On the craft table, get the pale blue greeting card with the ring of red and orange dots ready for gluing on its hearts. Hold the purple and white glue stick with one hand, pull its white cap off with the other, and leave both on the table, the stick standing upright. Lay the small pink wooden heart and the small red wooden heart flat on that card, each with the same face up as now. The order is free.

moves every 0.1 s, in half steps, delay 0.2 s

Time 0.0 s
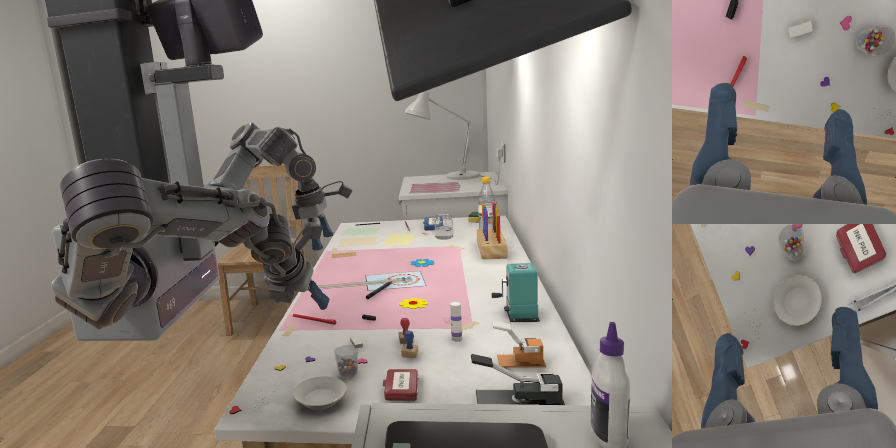C514 R483591480513579560593510466072e439526402 L491588564519598502472508404072e448530606

hold
B500503500
B500512500
B500524500
B500537500
B500547500
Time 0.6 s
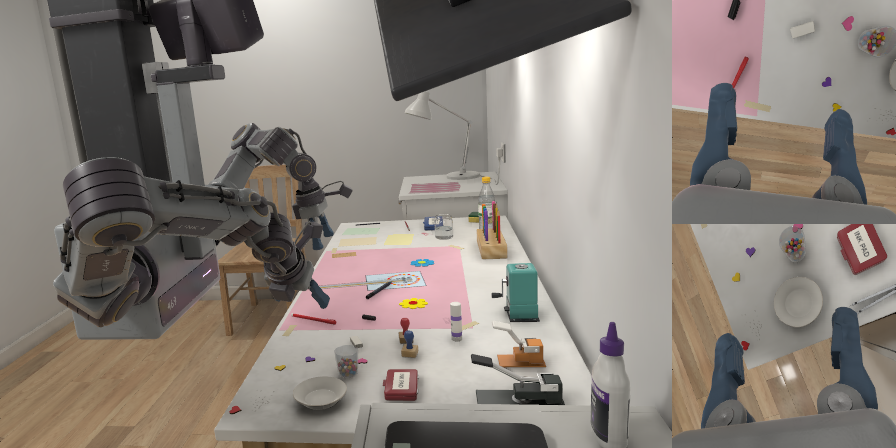C514 R484590484513579560593510466072e440526407 L492589568519598502472508404072e449530611

B499555500
B499560500
B500564500
B500565500
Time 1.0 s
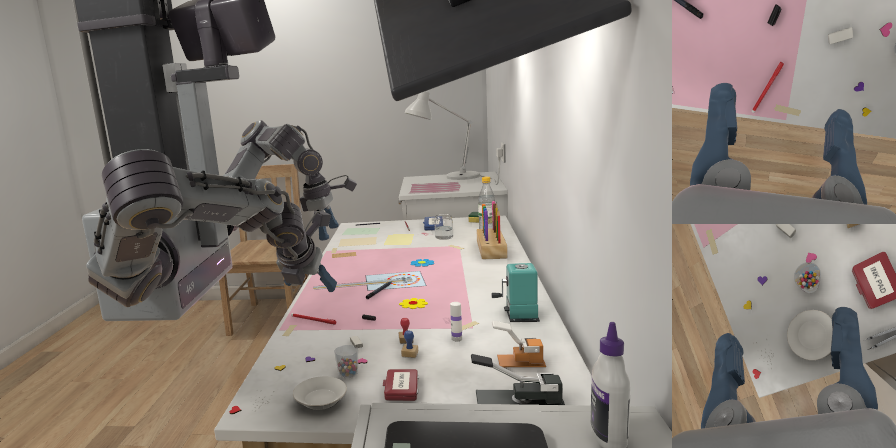C514 R487591507513579560593510466072e443526429 L495588591519598503472508404072e453530633

B500564500
B500560500
B499554500
B499546500
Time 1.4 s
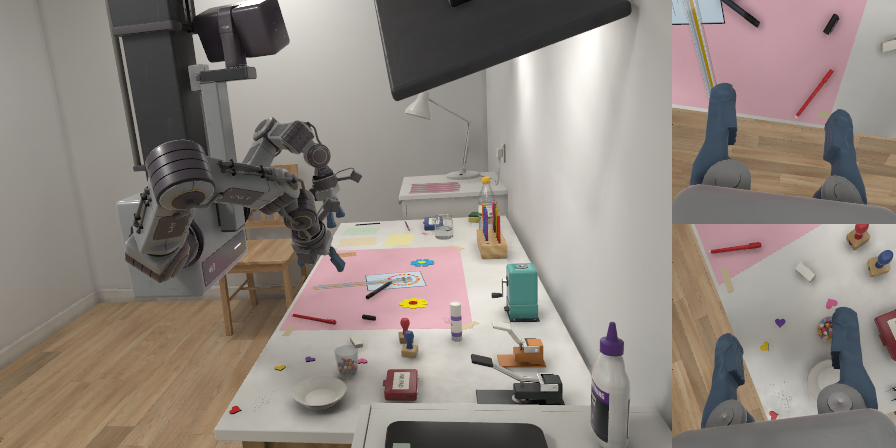C514 R492591534513579560593510466072e448526457 L500588619519598503472508404072e457530661

B500537500
B500526500
B500514500
hold
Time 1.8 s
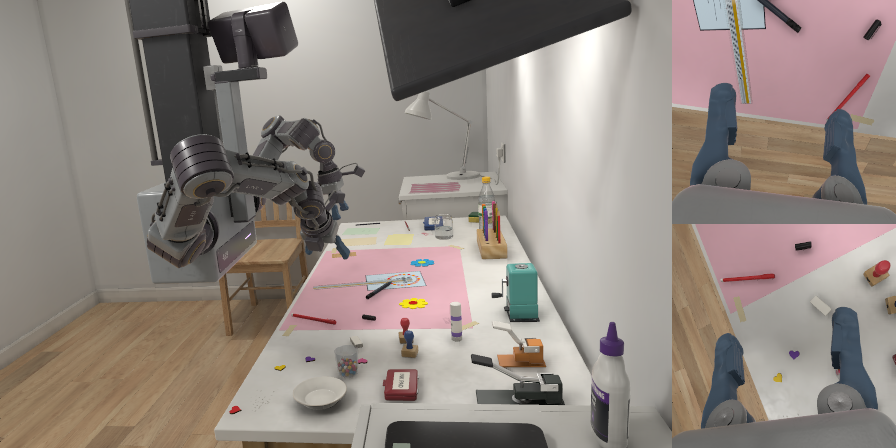C514 R495591551513579560593510466072e450526473 L502588636519598503472508404072e460530677

hold
hold
hold
hold
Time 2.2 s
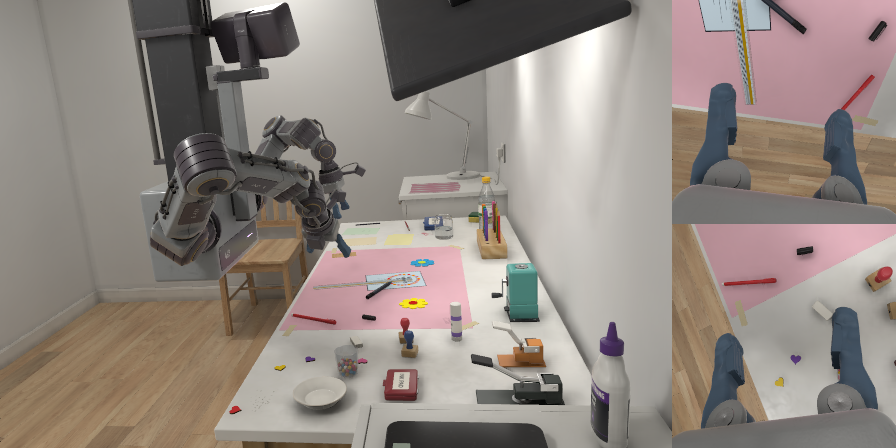C514 R495591551513579560593510466072e451526474 L502588636519598502472508404072e460530678

hold
hold
R511504499500502500473 L511506487495504496483
R520508496501504497500 L524516473491510491500
R535512493501508497500 L541526455484518484500
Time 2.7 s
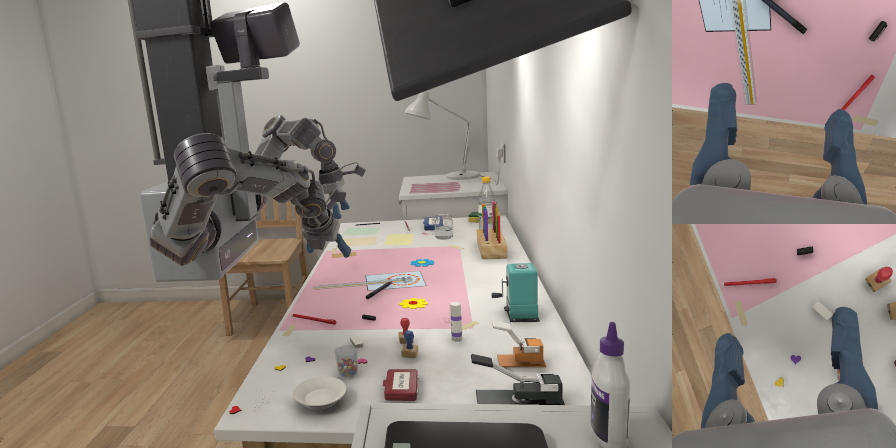C514 R495591552513579560593510466072e451526474 L503588636519598502472508404072e460530678

R547516490501510497500 L553532442480522479500
R558520489503512496500 L559536432476526477500
R566524487502514495500 L561538428474526473500e538542507
R570524487501514493500 L563538427474528473500e540546506
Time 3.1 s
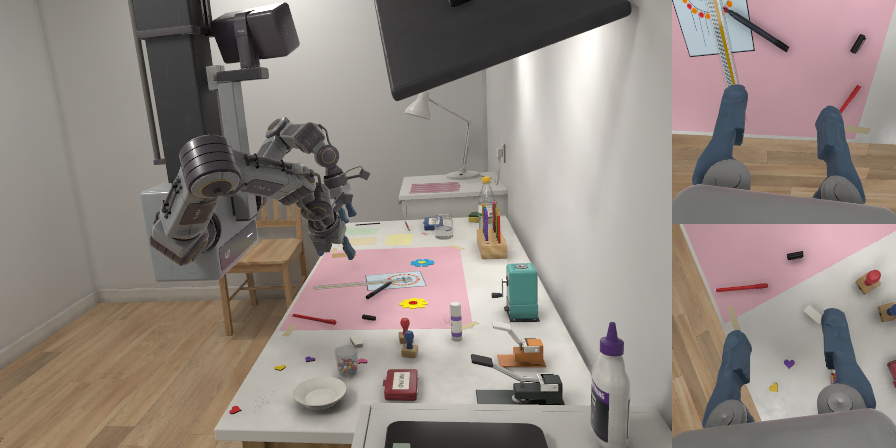C514 R501593551517578560592509462049e454527475 L510593628528596491463502407055e464533678

R573526488501516493500 L565538426473528471500
R575526487503516494500 L565538426473528471500
R574526485503516494500 L563538427471528472500
R574524485503516494500 L563536427472528474500
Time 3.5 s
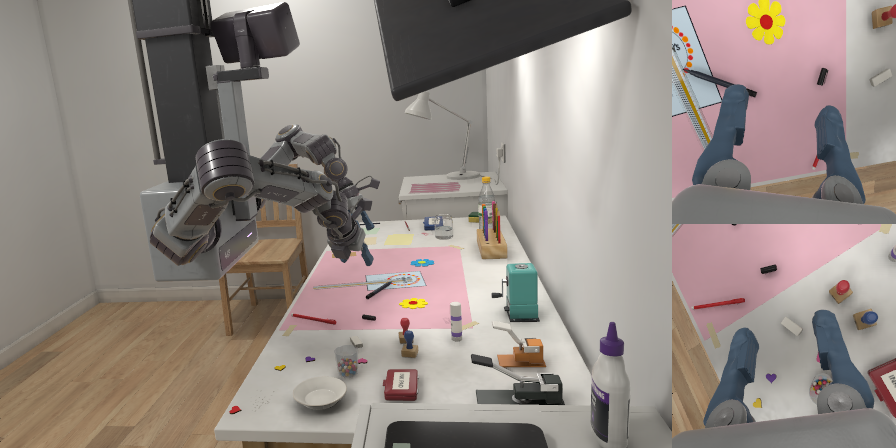C514 R513597548525577559588507454045e460530478 L521600615539588472448496415055e471539678

R574526485501516493500 L563536427472528474500
R574526485501516493500 L564536429473526471500
R574526485501516493500 L561538428473526471500
R574524485503516494500 L560538431473528471500
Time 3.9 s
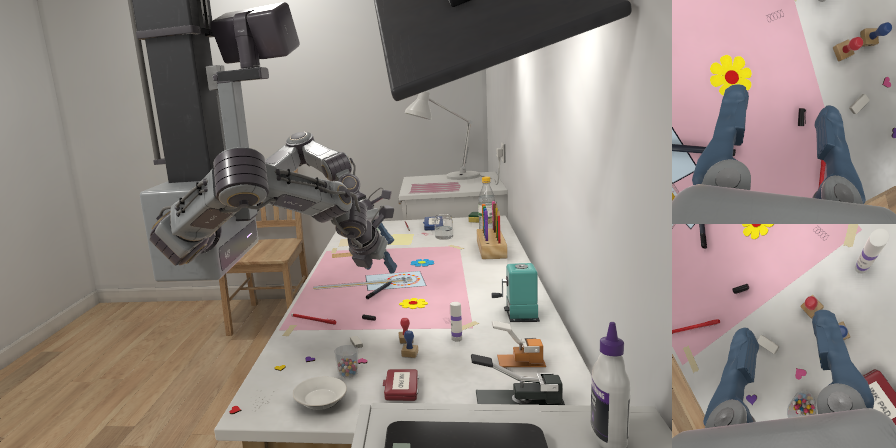C514 R526602546533575557584504446045e466534480 L532607602544576452433492426055e479545675

R573524488503516494500 L559536429473528471500
R573526488503516494500 L561536428473528471500
R573528488501516493500 L559536429471528472500
R570532491501516493500 L556540431472528474500
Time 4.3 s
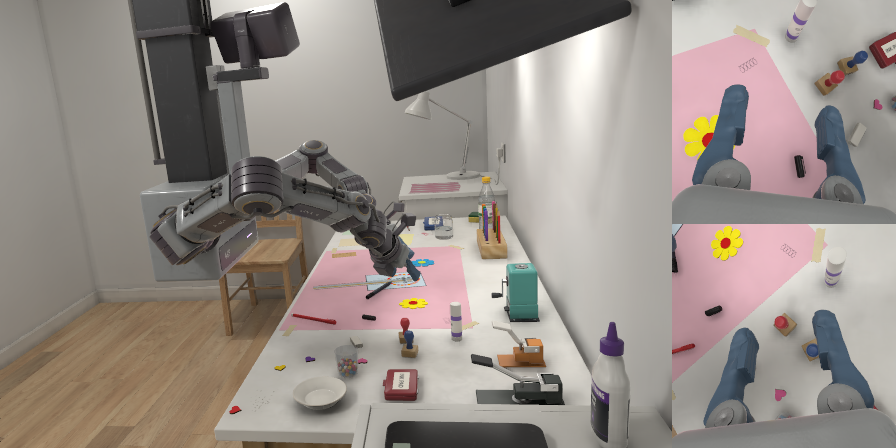C514 R539606544540573555579503439045e472539484 L542613590546560434421494439055e488553669

R569536497502516492500 L552548433475526475500
R561542503502512495500 L548564433481520481500
R553544510 L543580433488512486500
R542542514 L536592437
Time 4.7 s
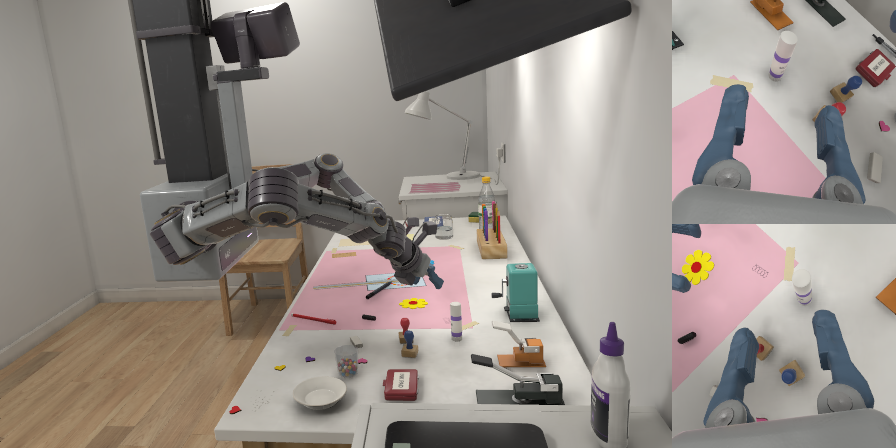C514 R552612542548571551573500432045e477546489 L553621578541542419412498453055e497565658

R532538517 L529594444
R520530516 L519580456
R514522513 L512560468
R507512508 L508534482
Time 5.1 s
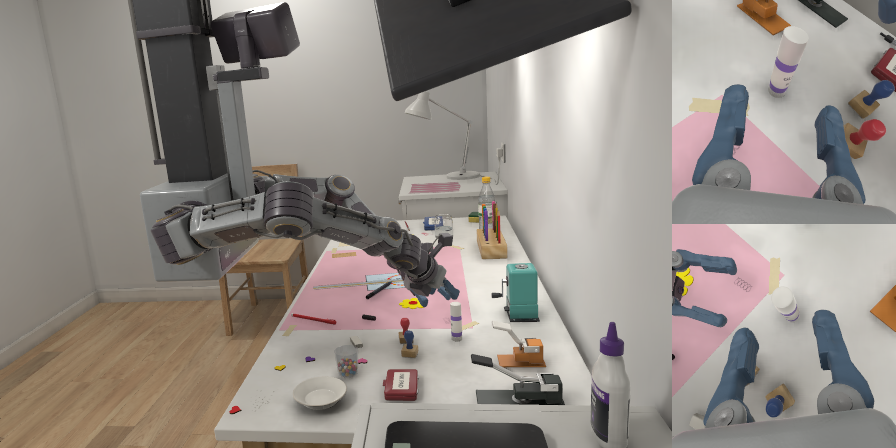C514 R559619544549571550572500430045e482553495 L559636567540538416410500457055e501580644

hold
hold
L500502500
R500500500
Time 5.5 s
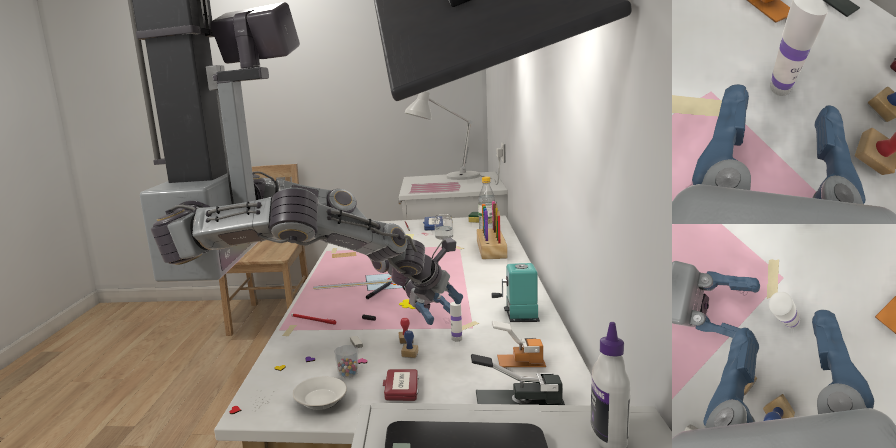C514 R560622546549571550572500430045e483555496 L560642564540537416410500457055e501584640

R501502502 L501502497
R507514508 L506504485
R513526516 L513506470
R518536520 L517508459
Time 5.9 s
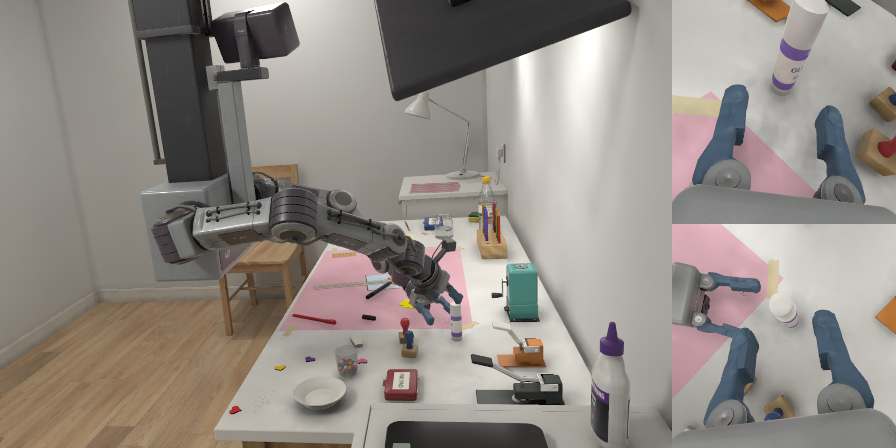C514 R560622546549571550572500430045e483555496 L560643563540538416410500457055e501585639

R520538524 L519506456
R519534522 L517506459
R519530522 L517504464
R517526518 L517504468
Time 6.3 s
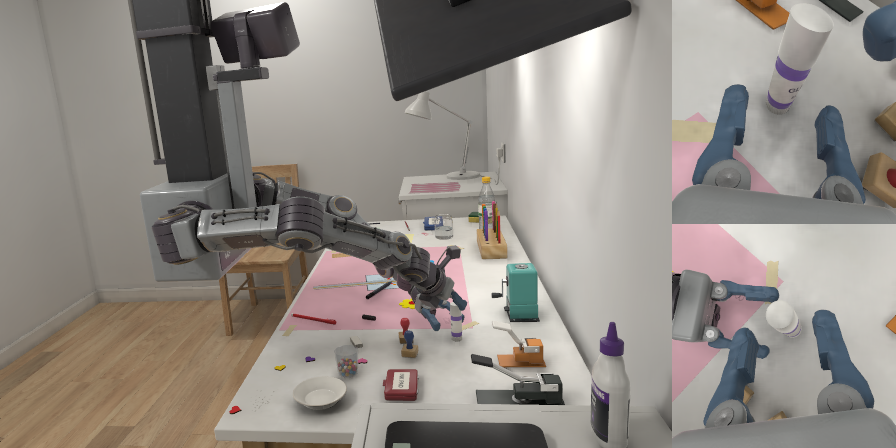C514 R564629550549571550572500430045e485562502 L564644556540538416410500457055e501588631

R516524516 L514502472
R510516510 L510502481
hold
hold
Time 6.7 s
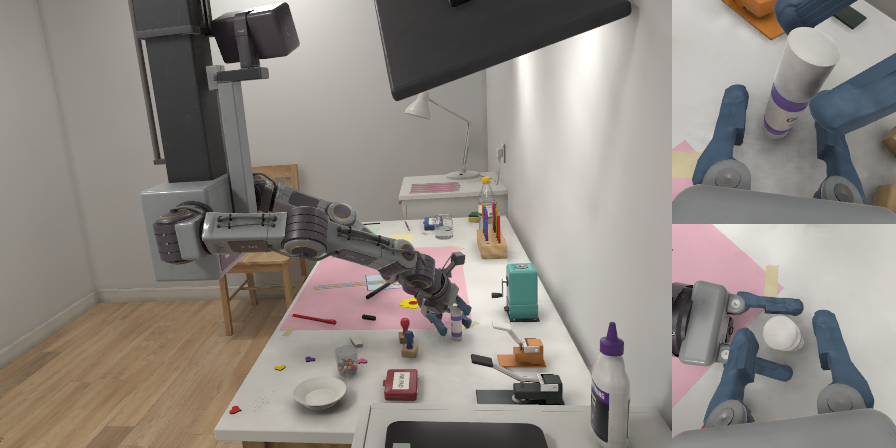C514 R566633553549571551572500431045e486567507 L566644551540538416410500457055e500591624

hold
R500500500500500500460 L500498500500500500460
R500500500500500500460 L500498500500500500460
R500500500500500500460 L500500500500500500460
L500500500500500500460
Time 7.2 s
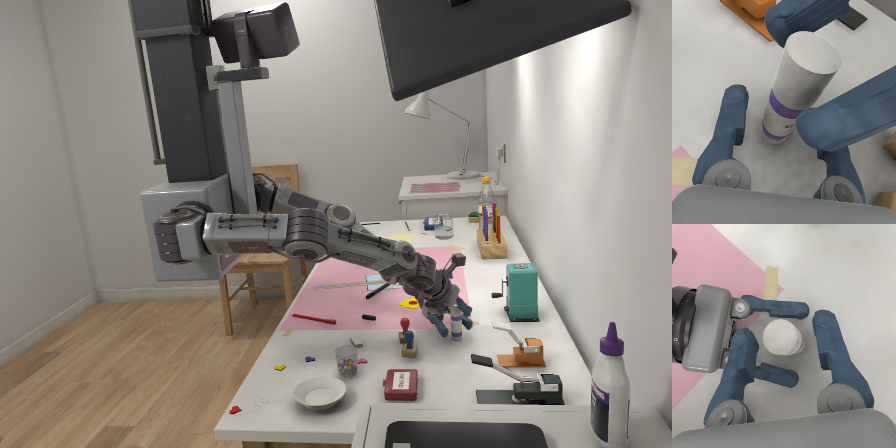C514 R566633553549571551572500430045e486567508 L566644550540538416410500457053e500591623

L500500500498500501460
L500500500498500501465
hold
hold
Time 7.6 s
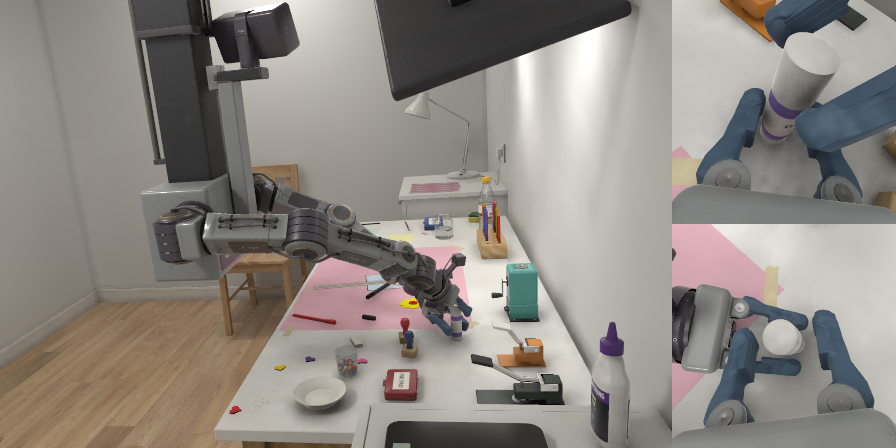C514 R566633553549571550572500430045e486567508 L566644550540537416410500457023e499591623

R500500500500500500461
hold
hold
hold
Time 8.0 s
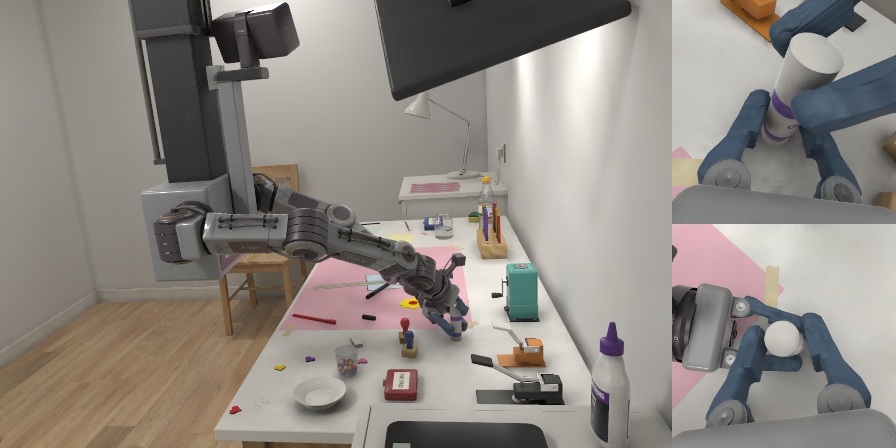C514 R566633553549571551572500430025e486567508 L566644550540537416410500457022e499591623

R502498499
R502490499
R502480499
R500470500
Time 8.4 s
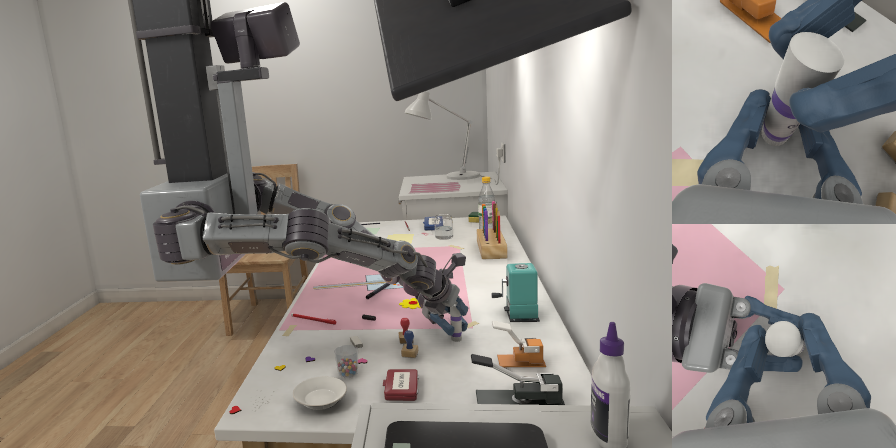C514 R566633553549571551572500431024e486567508 L566644550540537416410499457022e499591623

R500460500
R500454500
R499466498
R499478498
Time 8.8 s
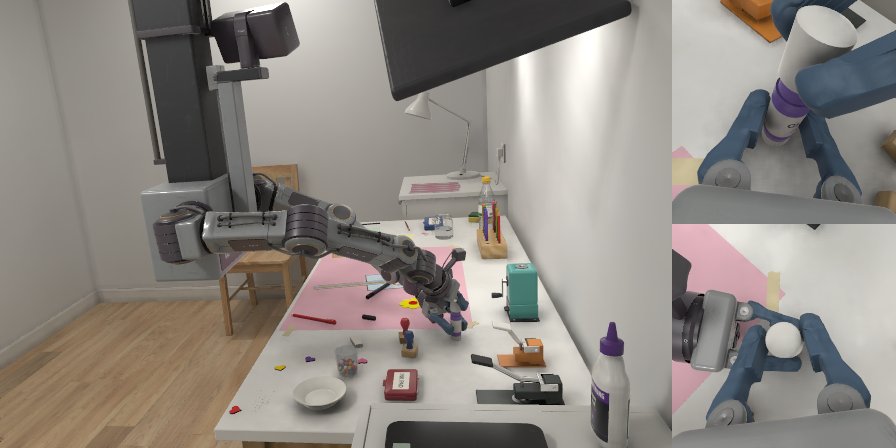C514 R567628553550571550572499430024e486563506 L566644551540537416410500457022e499591623

hold
hold
hold
R498502480
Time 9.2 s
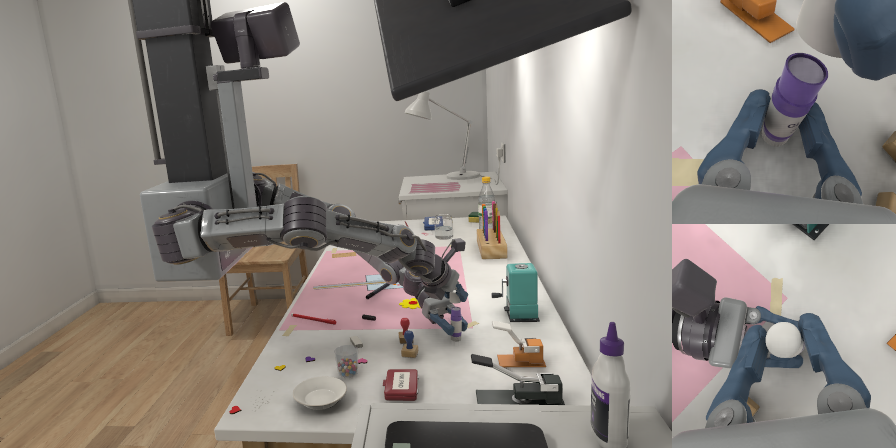C514 R566624553549571550572500430024e486561506 L566644550540537416410500457022e499591623

R496506459 L500502500502500499527
R493512429
R492524413
R493552420
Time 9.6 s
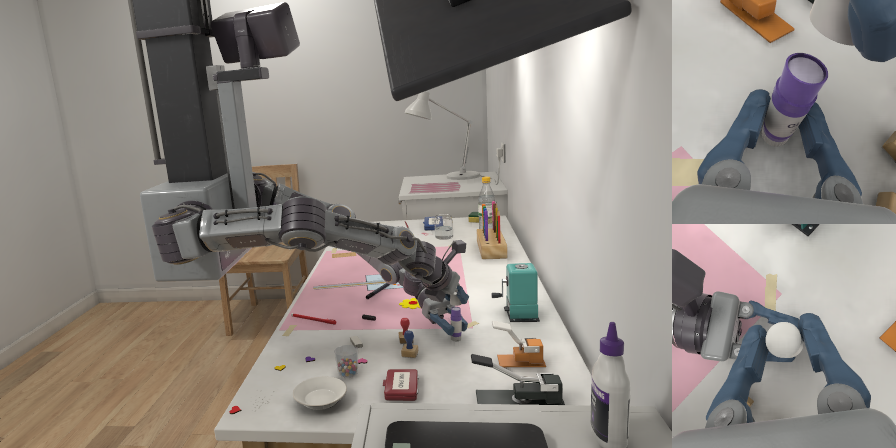C514 R566625547549571550572499430024e485561502 L566644550540537416410500457023e499591623

R495578441
R496592468
R498590488 L498500505
R498572496 L489496522
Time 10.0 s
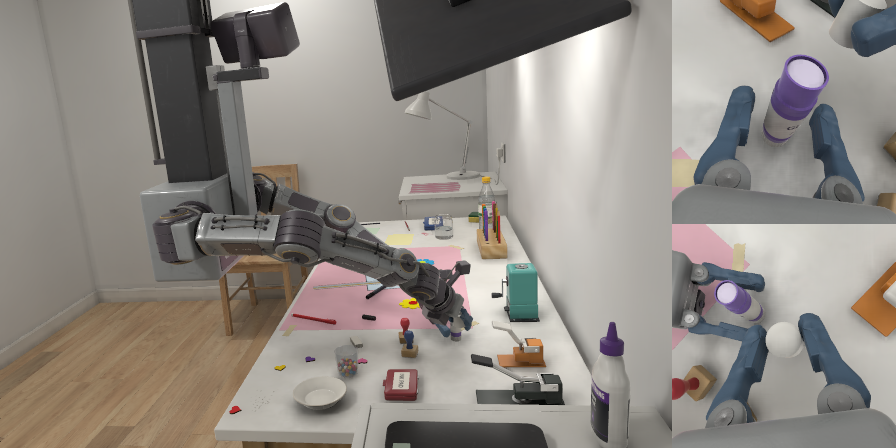C514 R565636535549571551572500431024e484569497 L566645550540537416410500457049e499591623

R500552500 L479490545
R500536500 L469476565
R499526503 L465460574
L463434575
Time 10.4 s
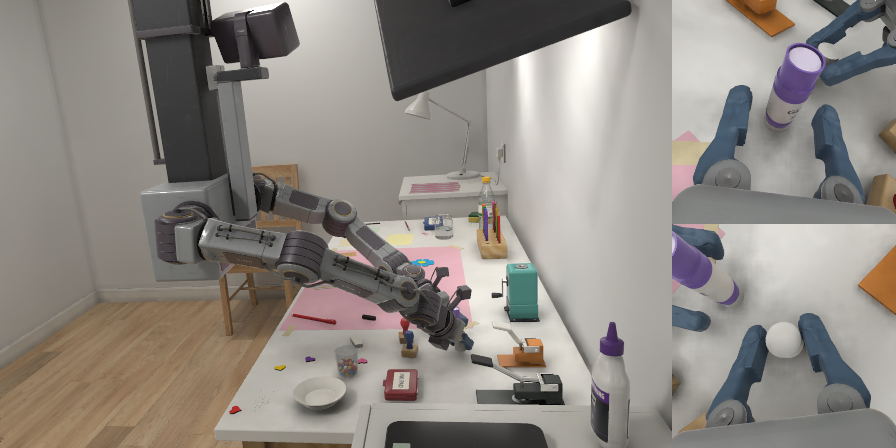C514 R565647535549571551572500431024e484578501 L563643557541538417410501456049e501587632

R500508500 L464414572
L470414562
L477428549
L486456528
